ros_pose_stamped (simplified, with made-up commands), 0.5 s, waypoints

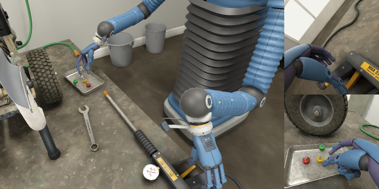R 732 -237 47, 21 46 -86, 91 -42 -1, 0, tips 24 51 143, 23 94 142, 6 30 68, -8 29 61. L 638 492 64, 0 0 -100, -15 -99 0, 77, tips 15 4 142, 23 -88 142, 6 -88 142, -10 -88 137. Camera 945 675 676, -38 -64 -67, -86 51 -1
right_pose: {position: {x: 0.7323, y: -0.2369, z: 0.0466}, orientation: {x: -0.814, y: -0.519, z: -0.218, w: 0.142}}
right_gripper: {position: 0.0000}
right_thumb: {thumb_x: 0.0241, thumb_y: 0.0505, thumb_z: 0.1427}
right_index: {index_x: 0.0229, index_y: 0.0940, index_z: 0.1421}
right_middle: {middle_x: 0.0056, middle_y: 0.0304, middle_z: 0.0676}
right_ring: {ring_x: -0.0083, ring_y: 0.0290, ring_z: 0.0609}
left_pose: {position: {x: 0.6379, y: 0.4924, z: 0.0641}, orientation: {x: 0.997, y: -0.074, z: 0.000, w: 0.001}}
left_gripper: {position: 0.0769}
left_thumb: {thumb_x: 0.0149, thumb_y: 0.0042, thumb_z: 0.1419}
left_index: {index_x: 0.0229, index_y: -0.0875, index_z: 0.1422}
left_middle: {middle_x: 0.0059, middle_y: -0.0879, middle_z: 0.1420}
left_ring: {ring_x: -0.0104, ring_y: -0.0882, ring_z: 0.1374}

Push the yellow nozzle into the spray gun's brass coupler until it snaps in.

right_pose: {position: {x: 0.7440, y: -0.2196, z: 0.0219}, orientation: {x: -0.814, y: -0.519, z: -0.218, w: 0.142}}
right_thumb: {thumb_x: 0.0239, thumb_y: 0.0503, thumb_z: 0.1422}
right_index: {index_x: 0.0230, index_y: 0.0934, index_z: 0.1421}
right_middle: {middle_x: 0.0056, middle_y: 0.0302, middle_z: 0.0680}
right_ring: {ring_x: -0.0082, ring_y: 0.0291, ring_z: 0.0609}
left_pose: {position: {x: 0.6380, y: 0.4924, z: 0.0641}, orientation: {x: 0.997, y: -0.074, z: 0.000, w: 0.001}}
left_thumb: {thumb_x: 0.0151, thumb_y: 0.0041, thumb_z: 0.1419}
left_index: {index_x: 0.0230, index_y: -0.0870, index_z: 0.1421}
left_middle: {middle_x: 0.0058, middle_y: -0.0881, middle_z: 0.1421}
left_ring: {ring_x: -0.0105, ring_y: -0.0878, ring_z: 0.1374}
